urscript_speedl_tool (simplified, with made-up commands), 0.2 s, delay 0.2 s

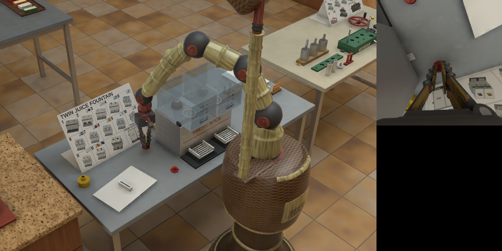R -197 1557 1900, -1 100 1, -90 -1 -44, 12. Base. Camera 1616, 1 61 79, 100 -1 0

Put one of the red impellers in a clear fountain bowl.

speedl(in_tool([-0.001, -0.048, -0.271, 0.00, 0.03, 0.10]), a=5)
rq_move(241)
set_base([0.000, 0.000, 0.00])
